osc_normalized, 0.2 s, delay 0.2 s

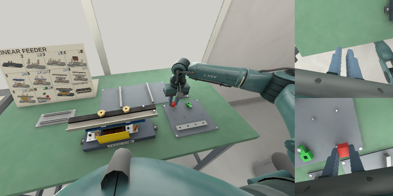R 480 -227 47, 0 0 -100, 6 100 0, 21. L 331 412 235, 0 0 -100, -43 -90 0, 11. Base. Head -11 45. Camera 109 -16 488, 69 -14 -71, -19 -98 0

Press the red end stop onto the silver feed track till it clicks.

[-0.104, 0.140, 0.250, 0.001, -0.004, 0.023, 0.81, 0.000, 0.000, 0.000, 0.000, 0.000, 0.000, 0.79, 0.000, 0.000, 0.000, 0.000, 0.000]
